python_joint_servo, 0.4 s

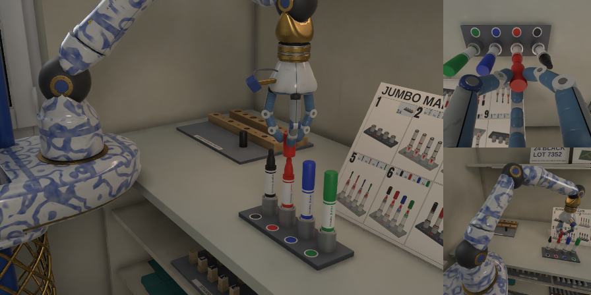R joints 27 38 -45 82 27 73 -133, 348 -423 199, -1 1 -100, 53 85 1, 18, tips 0 -15 146, 15 9 146, -16 9 146. Torso joints 490. Base. Camera -291 -1138 522, 53 78 -34, 83 -56 -1
arm.servo_j([0.469, 0.657, -0.791, 1.430, 0.473, 1.266, -2.316])
arm.gripper.move(0.018)
arm.move_thumb(0.000, -0.015, 0.146)
arm.move_index(0.015, 0.009, 0.146)
arm.move_middle(-0.016, 0.009, 0.146)
torso.move(0.490)
base.move(0.000, 0.000, 0.000)

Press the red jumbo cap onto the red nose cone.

arm.servo_j([0.478, 0.685, -0.764, 1.480, 0.492, 1.190, -2.332])
arm.gripper.move(0.002)
arm.move_thumb(0.000, -0.001, 0.140)
arm.move_index(-0.001, -0.002, 0.137)
arm.move_middle(-0.001, 0.001, 0.138)
